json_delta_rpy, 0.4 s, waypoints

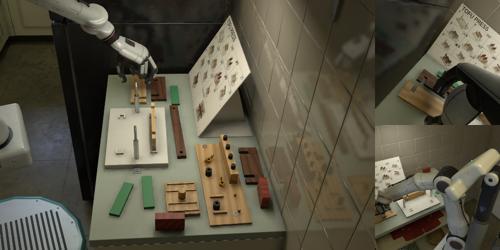R 624 104 57, 0 2 -100, 94 -33 -1, 67, tips 21 22 177, 33 111 178, 9 111 178, -14 57 93, -30 56 84. Base. Camera 215 -1247 950, 34 71 -62, 91 -40 3

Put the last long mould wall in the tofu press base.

{"arm": {"position": {"x": 0.3, "y": -0.4, "z": -13.7}, "rotation": {"roll": 0.6, "pitch": -0.5, "yaw": 0.2}, "grip": 0.50, "thumb": {"thumb_x": 0.1, "thumb_y": 0.2, "thumb_z": 0.0}, "index": {"index_x": 0.0, "index_y": 0.1, "index_z": 0.0}, "ring": {"ring_x": -0.1, "ring_y": -0.1, "ring_z": -0.1}, "little": {"little_x": 0.3, "little_y": 0.0, "little_z": 0.1}}}
